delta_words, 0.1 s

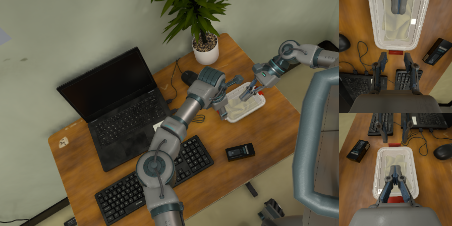R 55 1004 527, -74 55 -39, -48 -2 88, 0. L -38 990 476, 3 100 2, 48 0 -88, 45. Camera 1072, -20 88 43, 98 22 0

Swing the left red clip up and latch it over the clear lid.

R down 18 near 1 tipright 2 open 1 L down 2 away 2 tipaway 0 close 40
